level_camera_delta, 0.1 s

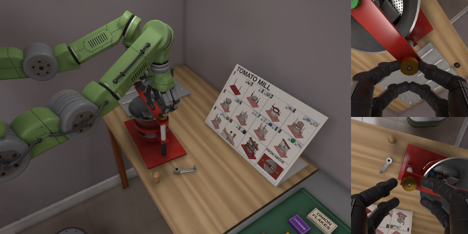R -48 539 677, 1 100 0, -73 1 69, 36, tips 18 -26 146, 18 26 146, -18 26 147, -18 -26 146. L -149 569 897, 4 98 18, -97 0 23, 22, tips 18 18 146, 18 -20 147, -18 -6 142, -18 6 142. Base. Camera 794, 0 65 76, 100 0 0

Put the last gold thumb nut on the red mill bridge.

R499522498501500501501t500500500i500501500m500500501r500500501 L500500500500500500487t500498500i500503499m500501500r500499500 B500500500
